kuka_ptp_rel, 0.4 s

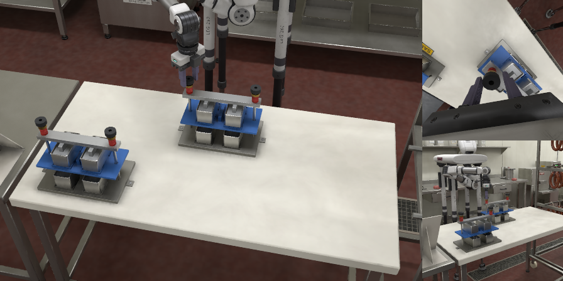R joints 76 114 -79 114 -64 90 163, 647 -102 1032, 0 0 -100, -84 55 0, 43. Torso joints 607. Base. Camera 2047 300 2140, -70 -17 -69, -22 98 -1

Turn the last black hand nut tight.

PTP_REL {A1 -0.28, A2 -1.45, A3 0.65, A4 0.13, A5 -1.05, A6 1.07, A7 -8.43}
